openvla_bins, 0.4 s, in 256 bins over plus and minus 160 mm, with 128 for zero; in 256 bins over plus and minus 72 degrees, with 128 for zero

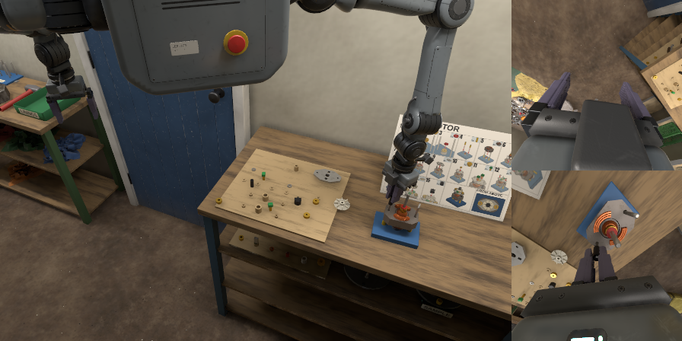R 441 83 1175, 2 75 66, 48 57 -66, 13. L -554 -170 1139, 1 75 66, 98 -15 16, 94. Base. Camera 995, -1 -75 -66

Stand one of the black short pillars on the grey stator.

129 144 142 128 128 128 24 128 128 128 128 128 128 255 128 128 128
